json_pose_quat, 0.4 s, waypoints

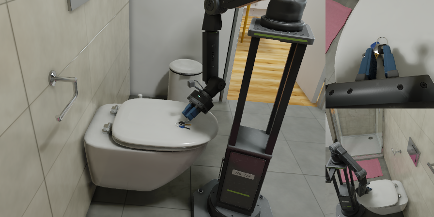R 269 -4 42, 48 63 -62, 80 -61 0, 17. Camera 69 1002 668, 26 -82 -51, -94 -33 5
{"arm": {"position": [0.269, -0.004, 0.042], "rotation": [0.194, -0.805, -0.399, -0.393], "gripper": 0.017}}

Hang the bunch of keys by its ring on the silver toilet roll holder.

{"arm": {"position": [0.273, -0.008, 0.022], "rotation": [0.195, -0.805, -0.400, -0.393]}}
